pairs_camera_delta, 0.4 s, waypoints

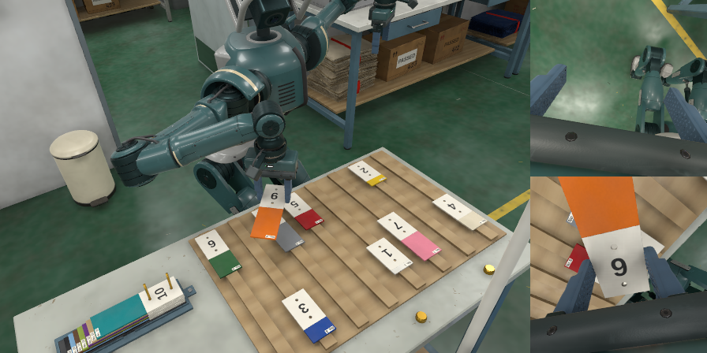R 20 44 962, 6 77 64, -98 -8 20, 55. L 388 -450 1386, 7 77 64, -47 59 -66, 110. Base. Camera 1570, -6 -77 -63

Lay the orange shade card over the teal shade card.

R: position x=-118 y=+67 z=-70 rotation rx=+0.8 ry=+16.8 rz=+14.9 grip=-10 | L: position x=+0 y=+0 z=+0 rotation rx=+0.1 ry=+0.0 rz=+0.0
